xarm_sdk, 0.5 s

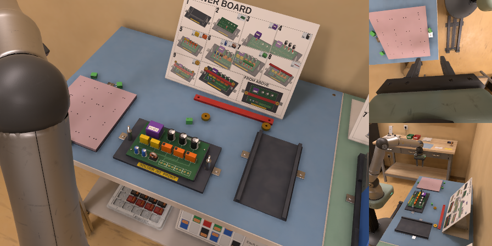R 388 348 184, 0 0 -100, -100 -2 0, 50. Base. Camera -12 -209 760, 61 22 -76, 40 -91 6
arm.set_servo_cartesian([387.8, 348.2, 184.2, -179.8, 0.2, -88.9])
arm.set_gripper_position(386)
base.move(0.0, 0.0, 0.0)

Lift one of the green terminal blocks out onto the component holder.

arm.set_servo_cartesian([387.8, 348.3, 168.8, -179.8, 0.2, -88.9])
base.move(0.0, 0.2, 0.0)
